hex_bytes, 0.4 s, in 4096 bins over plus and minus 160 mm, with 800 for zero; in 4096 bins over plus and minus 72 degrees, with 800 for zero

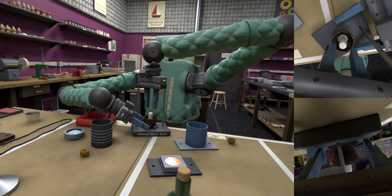R 2 244 693, 86 49 11, -12 0 99, 80. L 23 167 695, 0 100 0, -79 0 62, 29. Base. Camera 280, 1 19 98, 100 -4 0

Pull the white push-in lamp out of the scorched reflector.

80080080080080080046F8017FC8AF800800800BDA800800800
